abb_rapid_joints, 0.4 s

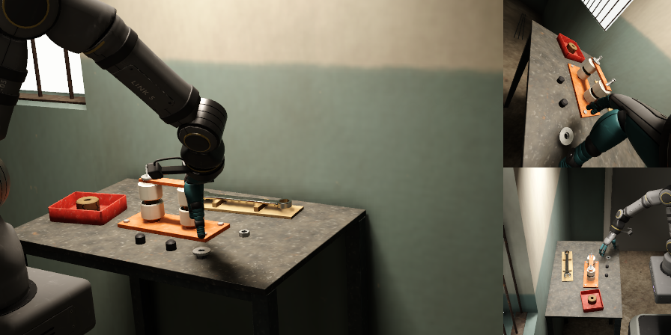R joints 60 17 25 121 46 42 -110, 408 -127 862, 0 0 -100, 78 63 0, 81, tips 13 -10 103, 20 88 105, 5 89 105. Torso joints 492. Base. Camera -609 -860 1319, 82 50 -28, 51 -86 -6
MoveAbsJ [59.5,17.5,24.6,121.4,45.6,41.7,-110.1], vmax, fine, tool0;
g_MoveTo 80.6;
Set_thumb [13.1,-9.9,103.5];
Set_index [19.8,88.1,104.5];
Set_middle [5.5,88.9,105.0];
Set_torso [492.5];
Set_base [0.0,0.0,0.0];

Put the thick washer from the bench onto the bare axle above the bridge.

MoveAbsJ [59.5,16.7,24.9,125.1,50.7,35.0,-108.4], vmax, fine, tool0;
g_MoveTo 54.2;
Set_thumb [12.7,3.4,104.8];
Set_index [19.7,67.3,105.4];
Set_middle [5.4,68.9,105.1];
